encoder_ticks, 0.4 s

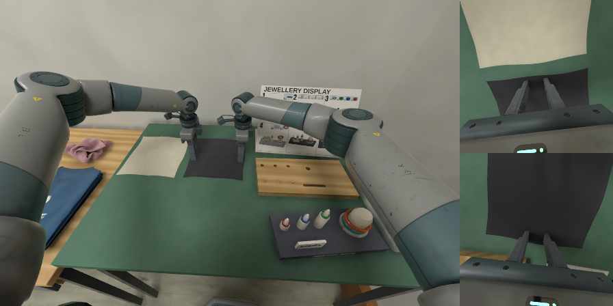R joints 86 4 -97 61 90 -82 -36, 712 29 14, 0 0 -100, 100 6 0, 39. L joints 98 32 -117 81 -80 69 -41, 697 240 14, 0 1 -100, 100 5 0, 39. Torso joints 687. Base. Head 7 43. Camera 140 11 567, 72 9 -68, 12 -99 0
3032,2092,947,2743,3073,1117,1639,39,3166,2411,716,2974,1143,2832,1582,39,687,0,0,2048,2125,2536

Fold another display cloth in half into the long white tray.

3029,2091,946,2742,3071,1119,1638,39,3163,2410,715,2971,1141,2830,1580,39,687,0,0,2048,2124,2536
